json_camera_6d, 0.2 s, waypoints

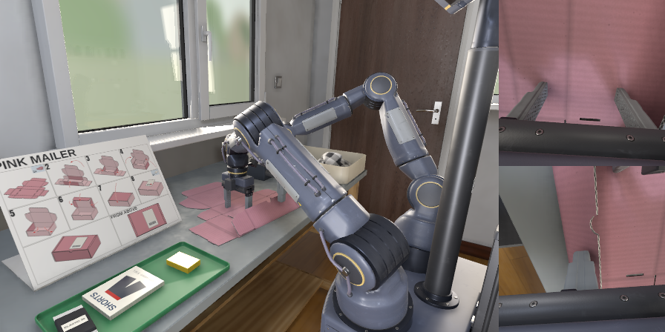R 110 109 1058, -1 96 27, -71 -20 67, 0. L -40 145 1063, -1 96 28, 72 20 -67, 89. Base. Camera 447, 1 -96 -28
{"right": {"position": [0.110, 0.109, 1.058], "rotation": [-0.703, 0.189, -0.686, -0.711, -0.200, 0.674], "gripper": 0.000}, "left": {"position": [-0.040, 0.145, 1.063], "rotation": [0.697, -0.193, 0.691, 0.717, 0.196, -0.669], "gripper": 0.089}, "base": [0.000, 0.000, 0.000]}

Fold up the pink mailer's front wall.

{"right": {"position": [0.153, 0.111, 1.037], "rotation": [-0.703, 0.196, -0.684, -0.710, -0.254, 0.657], "gripper": 0.000}, "left": {"position": [-0.039, 0.157, 1.065], "rotation": [0.704, -0.189, 0.685, 0.710, 0.197, -0.676], "gripper": 0.090}, "base": [0.000, 0.000, 0.000]}
